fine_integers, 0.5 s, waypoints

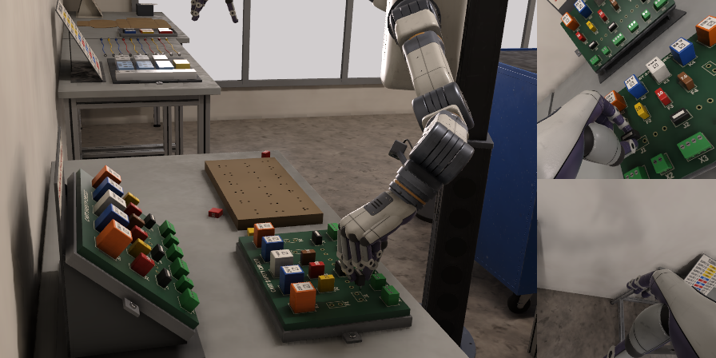R 614 -64 327, 0 0 -100, 100 0 0, 96, tips 15 -12 123, 21 106 124, 4 106 125, -13 107 122, -28 104 102. L 145 885 68, 0 -1 -100, -91 -42 0, 0, tips 15 -37 124, 16 -59 125, 7 -45 63, -10 -42 56, -22 -42 51. Base. Camera 149 1815 554, 14 -93 -35, -99 -17 4
61376,-6385,32712,-22222,-22203,-3,9600,1494,-1202,12307,2111,10564,12425,395,10632,12533,-1255,10667,12163,-2814,10435,10223,14516,88453,6762,26435,-16907,76,0,1509,-3715,12422,1570,-5878,12522,670,-4479,6287,-1009,-4220,5600,-2208,-4230,5077,0,0,0

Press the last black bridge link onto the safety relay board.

61372,-6392,32713,-22221,-22203,11,9600,1492,-1200,12307,2112,10562,12425,393,10631,12533,-1256,10666,12164,-2815,10434,10224,14425,88568,5913,26477,-16897,-43,51,1695,-5136,11930,1860,-4534,12007,666,-4478,6273,-1059,-4172,5676,-2172,-4231,5062,-5,13,2
